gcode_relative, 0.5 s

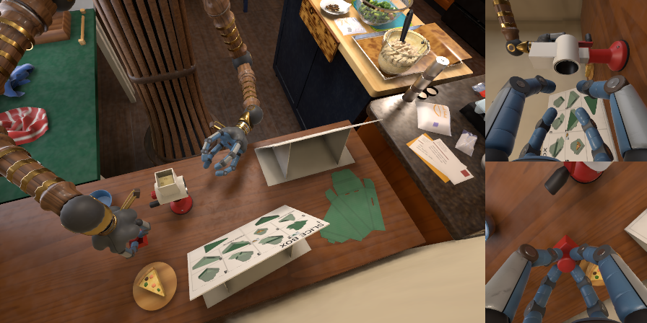R 821 -196 124, 0 0 -100, 100 7 0, 26, tips 0 -22 179, 22 0 179, 0 24 179, -23 0 179. L 655 115 160, 64 -77 0, -54 -45 -71, 57, tips 0 38 179, 38 0 179, 0 -38 179, -38 0 179. Base. Camera 1051 84 927, -44 16 -88, 29 96 3

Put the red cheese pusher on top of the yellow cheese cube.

T1 G91 G1 X-10.1 Y14.8 Z41.9 A0.0 B0.0 C0.0 S11.2
T2 G91 G1 X0.3 Y-0.1 Z-0.2 A0.0 B0.0 C0.0 S56.8
